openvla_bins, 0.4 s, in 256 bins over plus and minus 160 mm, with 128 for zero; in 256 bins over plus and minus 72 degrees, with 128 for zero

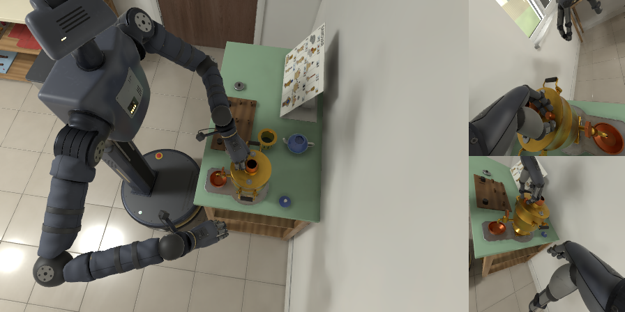R -98 271 1021, -1 40 92, 85 -48 22, 96, tips 15 -12 123, 21 106 124, 4 106 125, -13 107 122, -28 104 102. L 6 30 1155, 5 44 90, -52 -76 40, 18, tips 15 -30 125, 24 -63 125, 5 -62 125, -10 -43 56, -22 -42 51. Base. Camera 1313, 1 -40 -92

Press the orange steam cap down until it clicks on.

128 128 128 128 128 128 255 128 128 128 128 128 128 128 128 128 128 128 128 128 128 128 128 122 113 128 128 128 49 128 128 128 128 128 128 129 128 128 128 130 134 129 129 133 128 128 128
